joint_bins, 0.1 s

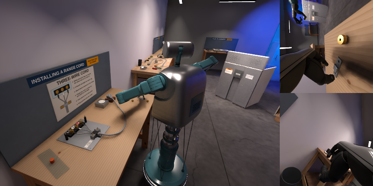R joints 43 109 -93 122 -71 -45 164, 376 -499 132, 65 2 -76, 76 -16 64, 18, tips 17 23 106, 17 70 108, 6 44 75. L joints 60 23 -87 107 14 -49 -1, 473 -37 39, 67 4 -74, -6 100 0, 21, tips 15 -22 124, 15 -72 125, 6 -44 74. Torso joints 346. Base. Camera -474 868 723, 65 -61 -45, -67 -74 4

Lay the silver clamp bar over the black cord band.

128 128 128 128 128 128 128 49 128 128 128 128 128 128 128 128 128 127 128 128 128 127 128 128 57 128 128 128 128 128 128 128 128 128 128 128 128 128
